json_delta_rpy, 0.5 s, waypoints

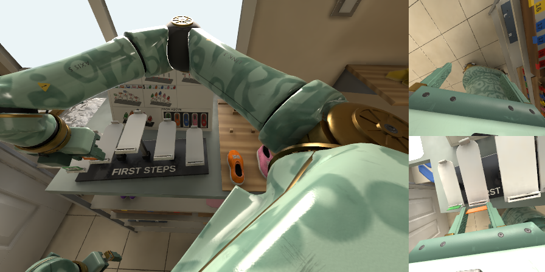R 506 -34 975, 29 -15 -95, -71 -69 -11, 43. L 377 167 660, 0 0 -100, 0 -100 0, 110. Base. Head -50 49. Camera 146 -59 1299, 42 -50 -76, -76 -65 0

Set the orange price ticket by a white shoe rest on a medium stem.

{"right": {"position": {"x": 4.0, "y": -6.7, "z": -13.1}, "rotation": {"roll": 2.1, "pitch": -1.4, "yaw": -0.8}, "grip": 0.30}, "left": {"position": {"x": -0.1, "y": -0.2, "z": 0.1}}}
